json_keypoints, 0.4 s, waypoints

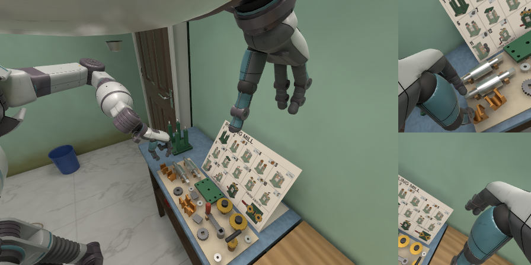R 579 -381 564, 0 0 -100, 100 0 0, 119, tips 21 -14 152, 30 130 154, 6 130 155. L 526 95 138, -1 -1 -100, -100 3 1, 16, tips 22 -32 152, 23 -82 153, 9 -54 91. Camera 311 -566 721, 46 70 -56, 83 -55 -1
{"right": {"points": [579.1, -380.8, 683.7, 509.9, -381.1, 563.5, 648.9, -381.0, 563.9], "thumb": [21.3, -13.6, 151.9], "index": [30.0, 129.6, 153.6], "middle": [5.7, 130.2, 154.5]}, "left": {"points": [527.6, 96.2, 257.9, 508.6, 95.8, 138.1, 544.3, 94.8, 137.7], "thumb": [21.8, -31.9, 151.9], "index": [23.1, -81.6, 153.4], "middle": [8.6, -54.3, 90.6]}}

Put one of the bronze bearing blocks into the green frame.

{"right": {"points": [579.1, -380.8, 683.6, 510.0, -381.1, 563.4, 649.0, -381.0, 563.9]}, "left": {"points": [527.8, 97.3, 202.4, 505.4, 97.8, 82.4, 550.7, 96.5, 82.5], "thumb": [21.7, -26.1, 152.9], "index": [22.4, -90.0, 154.5], "middle": [8.6, -54.2, 93.0]}}
